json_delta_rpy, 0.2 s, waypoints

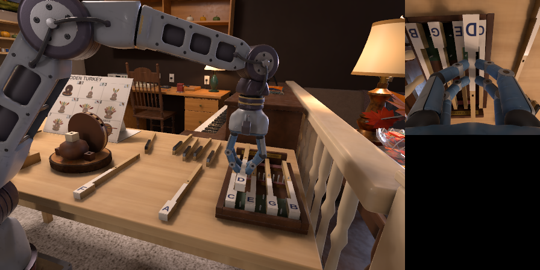R 607 -524 96, 0 1 -100, -4 100 1, 8, tips 18 -12 147, 18 11 147, -18 11 147, -18 -13 147. Camera 77 -564 344, 91 26 -31, 29 -96 3

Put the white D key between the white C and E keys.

{"arm": {"position": {"x": 0.4, "y": -3.0, "z": -3.4}, "rotation": {"roll": -0.3, "pitch": -0.2, "yaw": 0.0}, "grip": 0.00, "thumb": {"thumb_x": 0.0, "thumb_y": 13.6, "thumb_z": -5.9}, "index": {"index_x": 0.0, "index_y": -19.2, "index_z": -8.9}, "middle": {"middle_x": 0.0, "middle_y": -17.8, "middle_z": -7.9}, "ring": {"ring_x": 0.0, "ring_y": 16.7, "ring_z": -7.0}}}
